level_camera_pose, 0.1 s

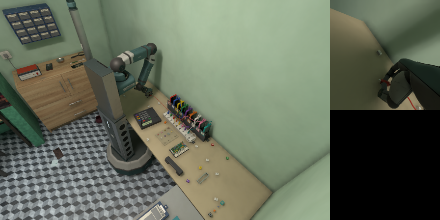R -144 1233 1360, 9 100 -3, 62 -3 79, 0, tips 18 36 106, 19 55 108, 7 43 64. Base. Camera 1249, 1 73 69, 100 -1 0
R464808590509600497562497579000t500500500i500500500m500500500 B500500500

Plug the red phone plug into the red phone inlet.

R464808591521598493545497589000t500505498i501496498m500501499
